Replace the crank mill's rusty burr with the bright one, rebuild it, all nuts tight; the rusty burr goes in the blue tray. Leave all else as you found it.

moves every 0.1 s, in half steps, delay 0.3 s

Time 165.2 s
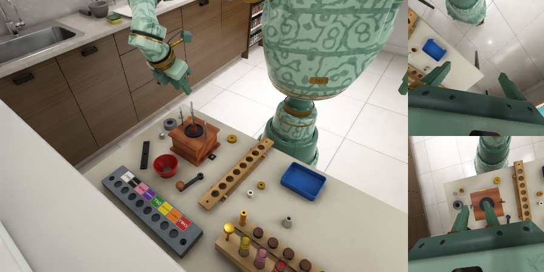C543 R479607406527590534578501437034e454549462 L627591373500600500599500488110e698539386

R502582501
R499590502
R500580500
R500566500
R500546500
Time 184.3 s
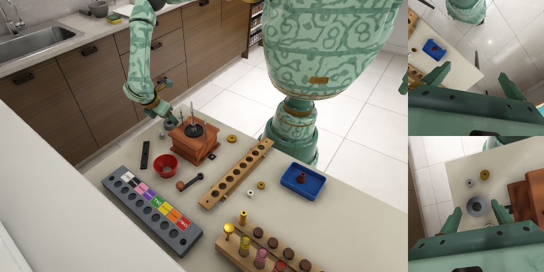C543 R457657432527590535578501437068e454556463 L627591373500600500599500488110e698538386

R499508502
R499504502
hold
hold
R502498501500500500460
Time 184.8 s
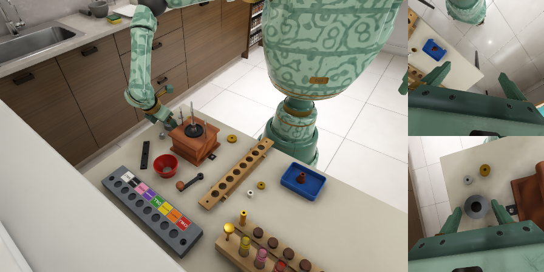C543 R457661432528590534577501436068e455558461 L627591373500600500599500488110e698538386

R502498501500500500460
R500500500500500500460
R500500500500500500490
R500500500500500500490
R500500500500500500490
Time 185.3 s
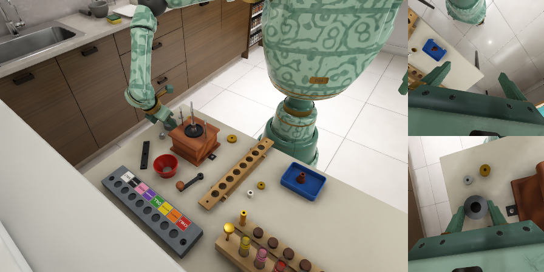C543 R457661432528590535577501436052e455558461 L627591373500600500599500488110e698538386

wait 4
R500480500
R501458498
R501432498
R505412496
R508400493500498500500
R511400489
R517400481e502482530
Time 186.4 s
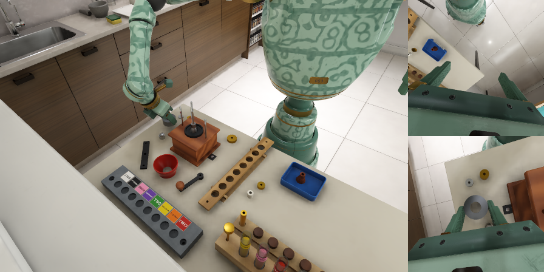C543 R457653432527590534577501436052e454554465 L627591373500600501599500488110e698538386

R521404476e501490518
R530408468e499494504
R536414460e499498492
R544426453501500498500
R550436445
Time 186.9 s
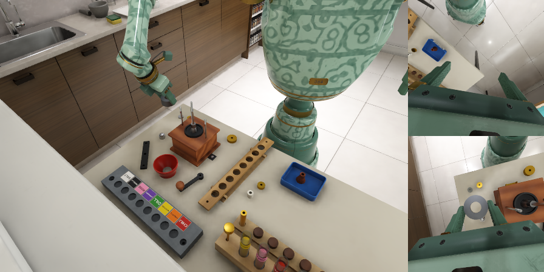C543 R461624426527590534577501437052e454546475 L627591372500600500599500488110e698538386

R553450437
R554466436501500498500
R551484443
R541498453
R527508468
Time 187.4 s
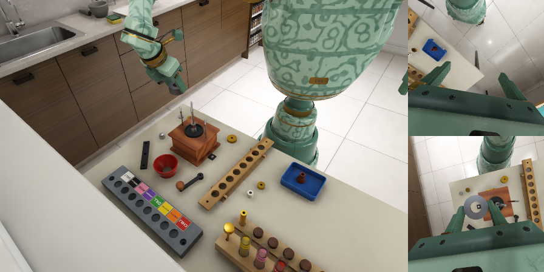C543 R474607412527590534577501437052e454548464 L627591373500600500599500488110e698539386

R516514482
R508510493
R503502500
hold
hold
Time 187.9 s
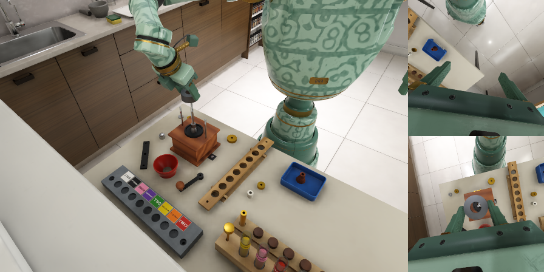C543 R482608402527590535577501437052e454552455 L627591372500600500599500488110e698539386

R500500500
R500504500
R502520501
R502538501
R500556500
R500568500
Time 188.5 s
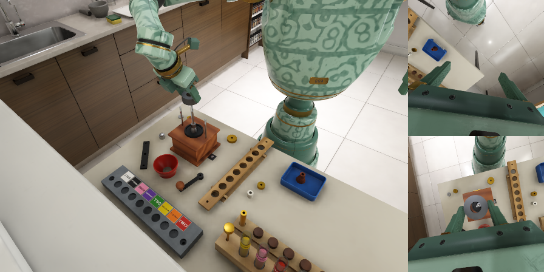C543 R482611402527590534577501437052e454552455 L627591373500600500599500488110e698539386

R500574500
R499574502
R499568502e505516484
R500558500
R500544500
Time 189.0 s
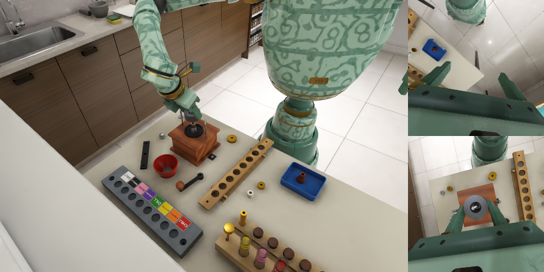C543 R482630402527590535577501437052e455558452 L627591373500600500599500488110e698539386

R502530501
R500512500
hold
hold
hold
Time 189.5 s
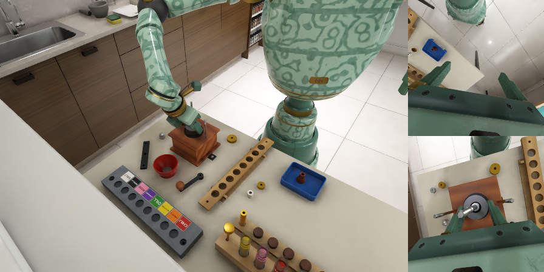C543 R482640402527590535577501437052e456561449 L627591373500600500599500488110e698539386

R499502502500500500516
hold
R502500501
hold
R500488500
R500468500
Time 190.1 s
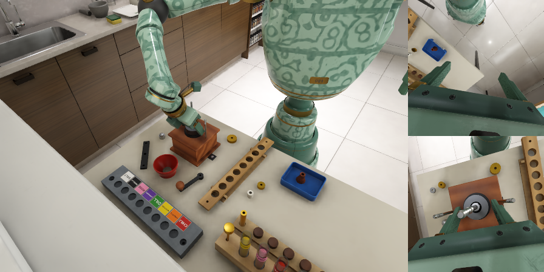C543 R482641402527590535577501437068e456561449 L627591373500600500599500488110e698539386

R502440501
R502416501
R500404500
R500404500
R500414500500496500500
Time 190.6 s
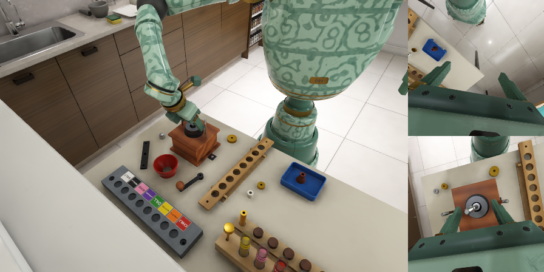C543 R482634402527590535577501437068e456558451 L627591372500600501599500488110e698539386

R498432499500490500500
R487452487496472502500
R471474465492446504500
R458496450488426506500
R450516441484416505500
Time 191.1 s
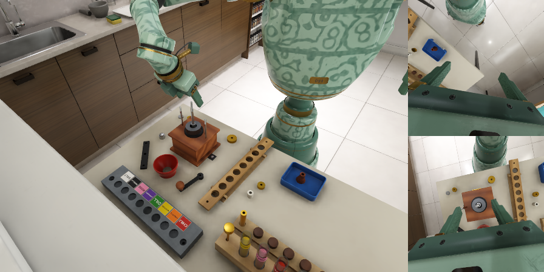C543 R482610402526590534579501439068e454552455 L627591373500600500599500488110e698539386

R450532441482410504500
R455546447482408501500
R458558453480408497528
R463568459481410495500
R470574467482408494500
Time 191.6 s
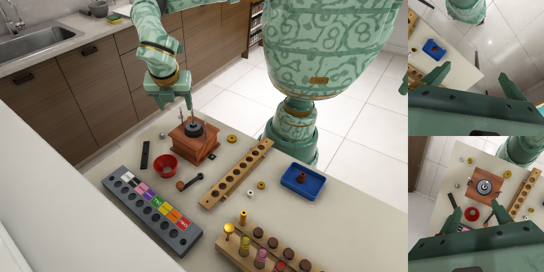C543 R470612387497595530599500511068e457557442 L627591373500600500599500488110e698538386

R477578475483408489500
R482580481484410488500
R487580485487410487500
R490574490491418488500
R492564494494432488500
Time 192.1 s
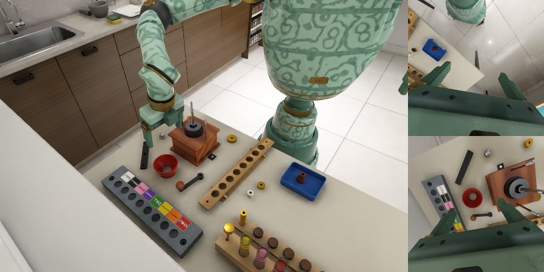C543 R462631378489599509558499582096e458566446 L627591373500600500599500488110e698539386

R495552496496446489500e504514498
R498536499498462493500
R500520500498478496500
R502508501498490499500
hold
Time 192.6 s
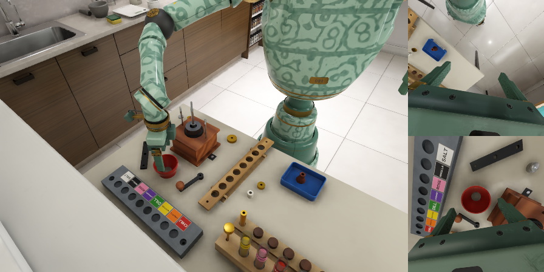C543 R460648376498600500500500600096e460571446 L627591373500600500599500488110e698539386

hold
hold
R499518502
R497534500
R498534499
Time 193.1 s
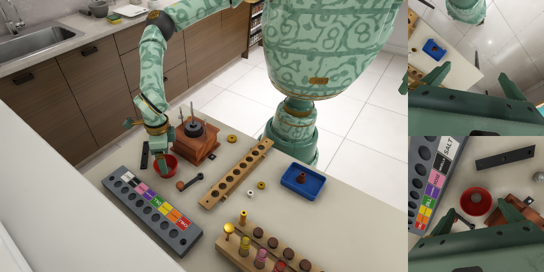C543 R461650376500600499490501599096e460572446 L627591373500600500599500488110e698539386

R500524500
R502514501
R499506502
R499502502
hold
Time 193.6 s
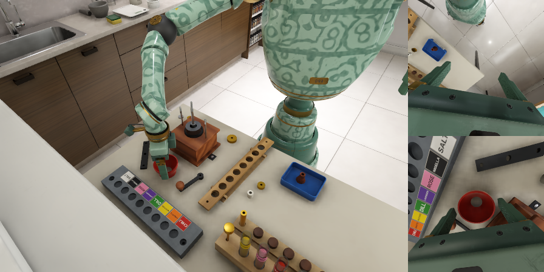C543 R460658376500600499490501599096e462576445 L627591372500600501599500488110e698539386

hold
R500498500500500500494
hold
hold
R500500500500500500494
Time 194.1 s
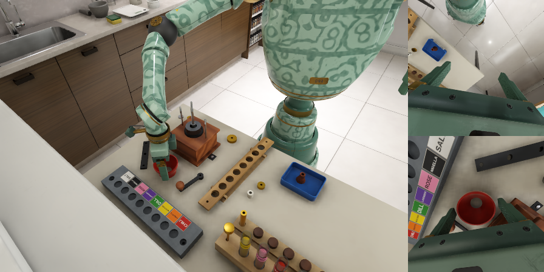C543 R460658376500600499490501599094e462576445 L627591373500600500599500488110e698539386

hold
R500498503500500500494
hold
R500498500500500500494
hold
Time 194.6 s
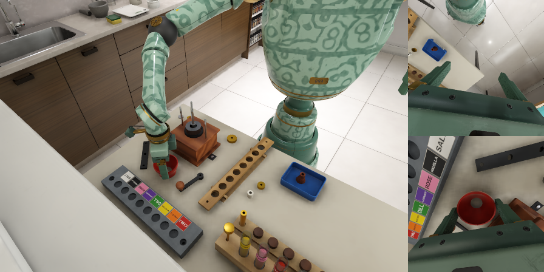C543 R460658376500600499490501599080e462576445 L627591373500600500599500488110e698539386

hold
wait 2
R502476501500502500500
R502450501500506500500
R502424504500518500500
R505404506500528500500
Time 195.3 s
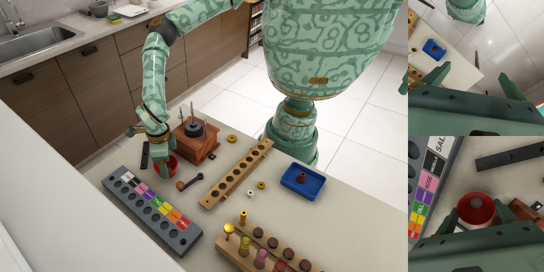C543 R460658376500600499490501599080e461575445 L627591373500600500599500488110e698539386

R510392510500532500500
R515390517501534498500
R520394523501534498500
R525398530501534498500
R535404540503534500500
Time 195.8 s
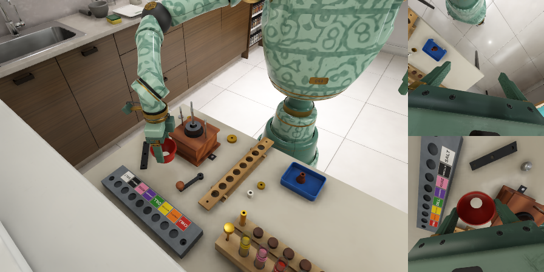C543 R461637377499600499509502600080e457566449 L627591373500600501599500488110e698539386

R543410549503536500500
R550428559501534498500
R556446565501532498500
R556468565501528498500
R547488557501524498500
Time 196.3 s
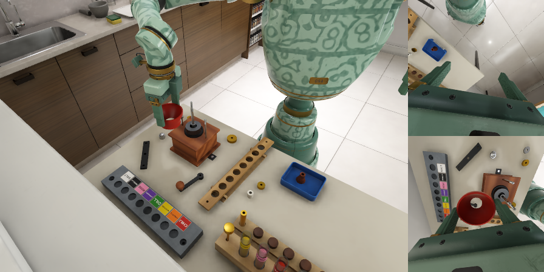C543 R470608387498600499543502590080e454551461 L627591373500600501599500488110e698539386

R534506538502518497500
R520514523501512498500
R510512510
R505504504501502498500
R502498501
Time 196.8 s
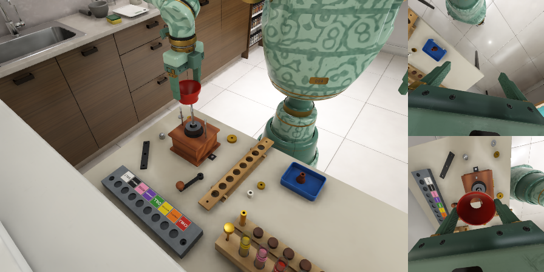C543 R482604401499600499562501578080e454545469 L627591373500600500599500488110e698539386

hold
hold
R498500499
R498504499
R499516502
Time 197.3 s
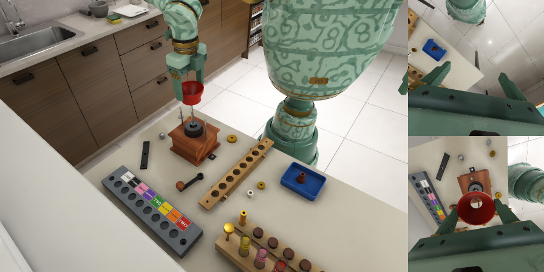C543 R482605402500600500563500577080e454545469 L627591373500600500599500488110e698539386

R499532502
R500548500
R502560501
R500566500
R500566500
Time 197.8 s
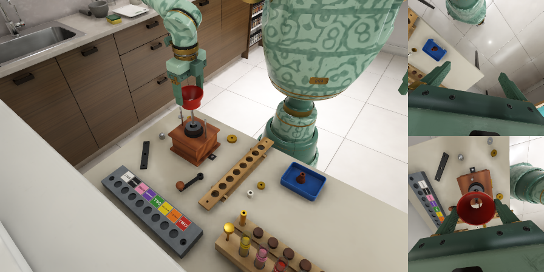C543 R482612402500600500563500577080e454546468 L627591373500600500599500488110e698539386

R502558501
R502550501
R500536500
R500524500
R502510501
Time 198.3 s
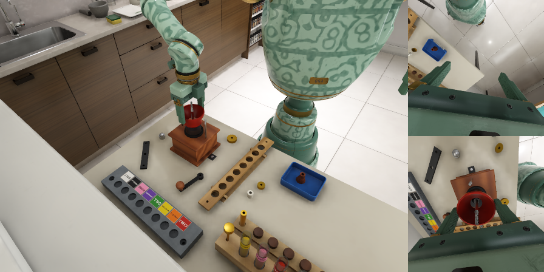C543 R482628402500600500563500577080e454550466 L627591373500600500599500488110e698539386

hold
hold
hold
R499500502500500500516
hold
hold
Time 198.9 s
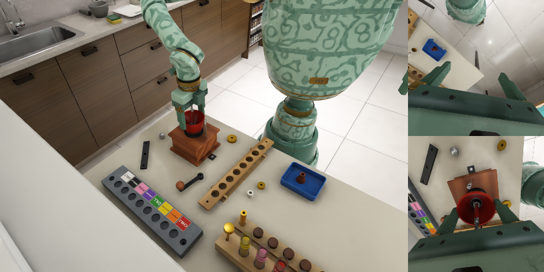C543 R482633402499600500563501577080e454552464 L627591373500600500599500488110e698539386

hold
R500488500
R500468500
R502444501
R502422501
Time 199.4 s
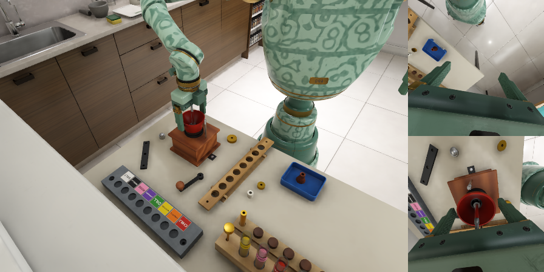C543 R482633402499600500563500577096e454552465 L627591373500600500599500488110e698539386

R500416500
R502426501
R488444499500504500500
R465462496500512500500
R437480490500522500500
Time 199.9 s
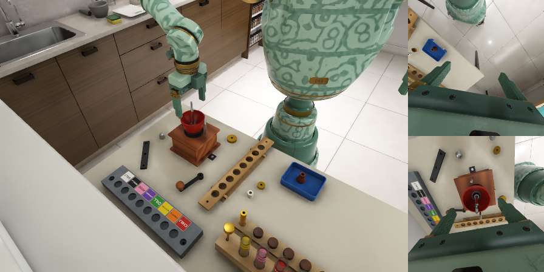C543 R482615402499600499563501577096e454546469 L627591373500600500599500488110e698539386

R414500484500528500500
R404522484500530500500
R404538484500532500500
R411554485499532502460
R420568486499532502460
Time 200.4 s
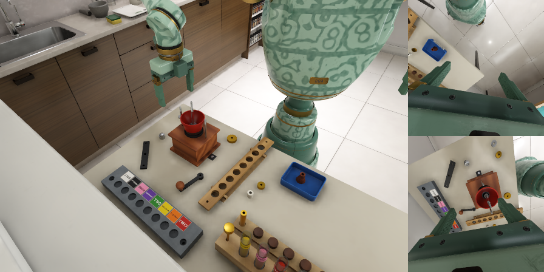C543 R467609399500600500576500565096e454544471 L627591373500600500599500488110e698539386

R430582489499534502460
R442592491500534503479
R456598494500532503500
R468602496499532502500
R480596497499528502500e506540466
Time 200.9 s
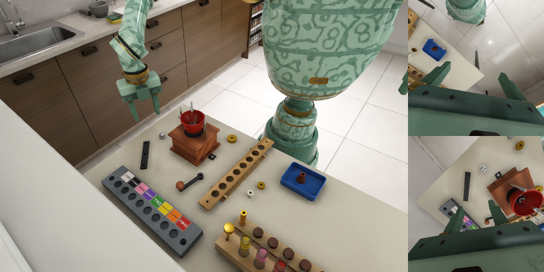C543 R447625396500600500591500542054e454549466 L627591373500600500599500488110e698539386

R488582499499524502500
R494562498499520502500
R499546502500514500500
R502526501499508502500
R502512501
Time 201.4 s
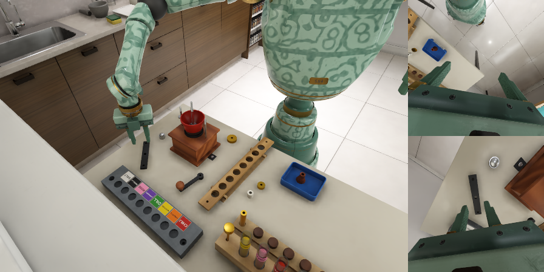C543 R438651395500600501599500514037e455562456 L627591372500600500599500488110e698539386

R503502500500500500500
R500498500
hold
R500508500
R500526500
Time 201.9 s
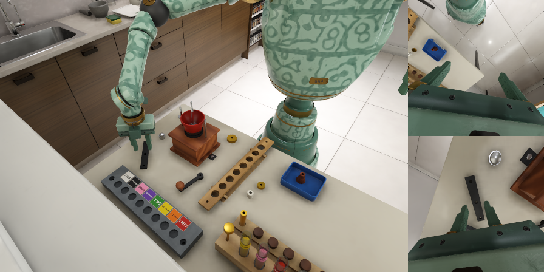C543 R439657395499600501600501508037e456564455 L627591373500600500599500488110e698539386

R499534502500498500500
R499530502
R499520502
R502510501
R502504501
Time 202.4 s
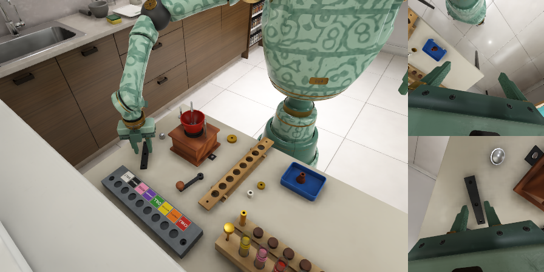C543 R438661395499600501600500509037e457567454 L627591373500600500599500488110e698539386

hold
R500500500
R500500500500500500464
hold
hold
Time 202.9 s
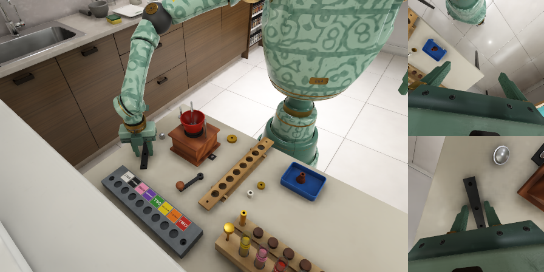C543 R438664395499600501600501510037e457568453 L627591373500600500599500488110e698539386

hold
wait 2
R500478500
R502454501500496500500
R504426501500486500500
R509406502500476500500
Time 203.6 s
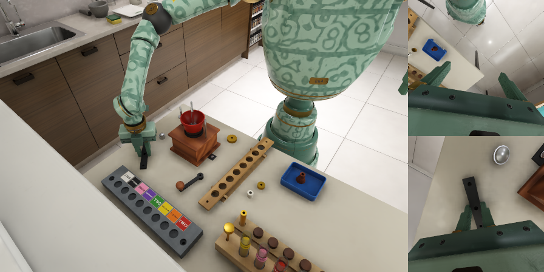C543 R438664395499600501600501510022e457568453 L627591373500600500599500488110e698539386

R515398504500470500500
R522396504500468500500
R532400504500470500500
R542402507501470498500
R555410510501470498500
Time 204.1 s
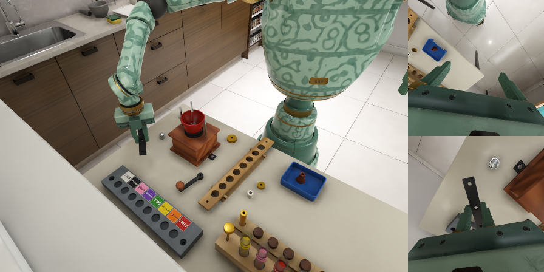C543 R440642395499600500596501528022e454555462 L627591373500600501599500488110e698539386

R564418512501470498500
R576426513501468498500
R585438515501468498500
R591456517501470498500
R593470516501472498500
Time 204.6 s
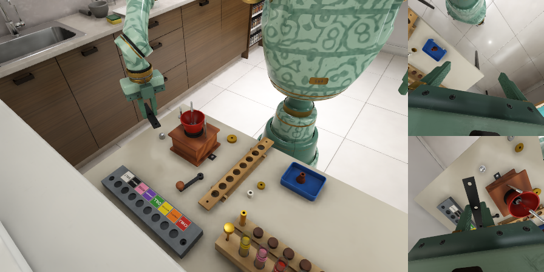C543 R452619397499600500586501551022e454547468 L627591373500600501599500488110e698539386

R583486513500476500500
R570500514501480498500
R548510509501484498500
R529514505501490498500
R513510503500494500500
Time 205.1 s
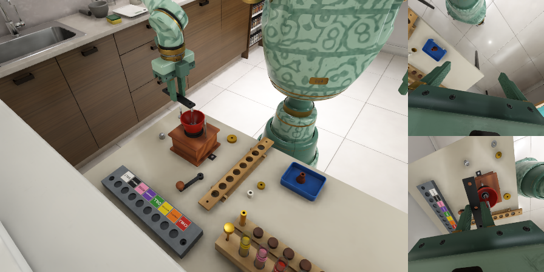C543 R477609401498600499569502573022e454545470 L627591373500600501599500488110e698539386

R504502501500498500500
hold
hold
R500502500
R499506502
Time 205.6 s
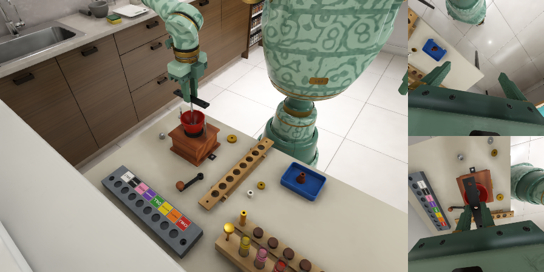C543 R482611402499600500563501577022e454546469 L627591373500600500599500488110e698539386

R499514502
R500520500
R500526500
R500526500
R502526501
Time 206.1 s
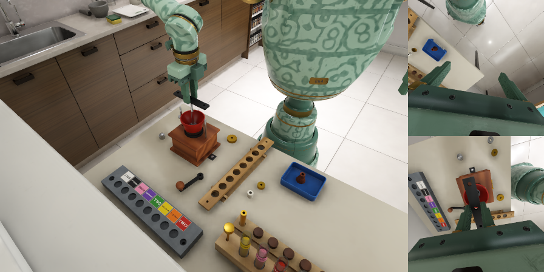C543 R482613402499600500564501577022e454546468 L627591373500600500599500488110e698539386

R502526501
R500526500
R499520502
R502510501
hold
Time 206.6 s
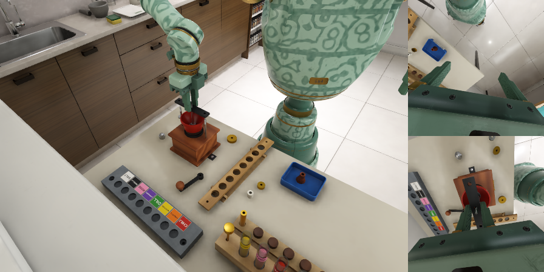C543 R482621402499600500563500577022e454548467 L627591373500600500599500488110e698539386

hold
R500506500
R500506497
hold
R504506498
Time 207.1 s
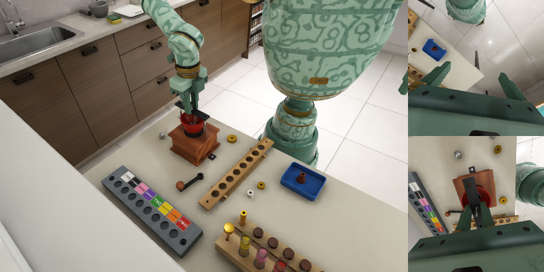C543 R482622402499600500563501577022e454549467 L627591373500600500599500488110e698539386

R504506501
hold
R502506504
R501504506
R498504506
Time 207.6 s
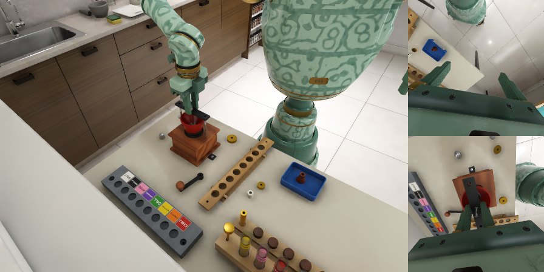C543 R482622402499600500563501577022e454549466 L627591373500600500599500488110e698539386

R496502502
R496498499
R495498496
R496498495
R499498494
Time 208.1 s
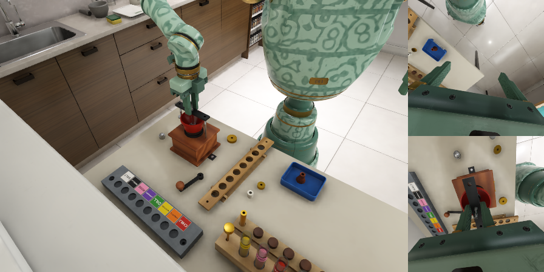C543 R482623402499600500563500577022e454549467 L627591372500600501599500488110e698539386

R500498497
R500498500
hold
hold
R500500500
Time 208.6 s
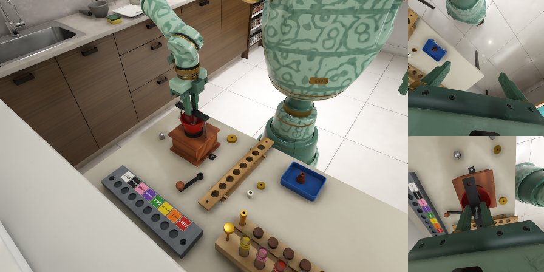C543 R482623402499600500563500577022e454549466 L627591373500600500599500488110e698539386

hold
R500500500
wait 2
R500512500
R500524500
R500526500
R500520500
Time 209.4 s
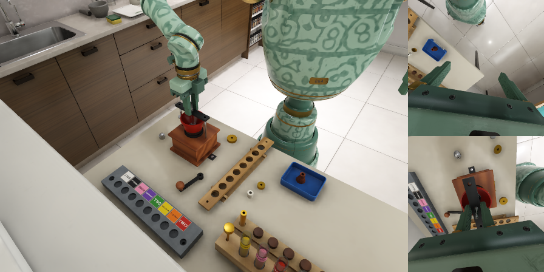C543 R482625402499600500563501577022e454549466 L627591373500600500599500488110e698539386

R500510497
R499502494
hold
hold
R499502502
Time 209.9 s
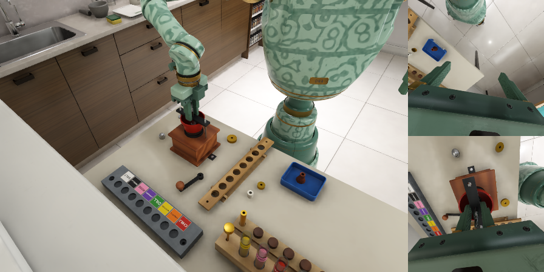C543 R482629402499600500563500577022e454551465 L627591373500600500599500488110e698539386

R498502506
R500502507
hold
R499502502
R500502497
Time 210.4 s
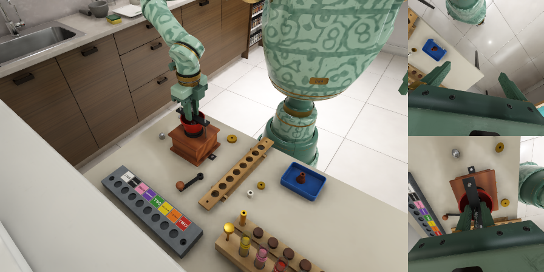C543 R482629402499600500563501577022e454551466 L627591372500600501599500488110e698539386

hold
hold
hold
R500502500500500500514
hold
hold
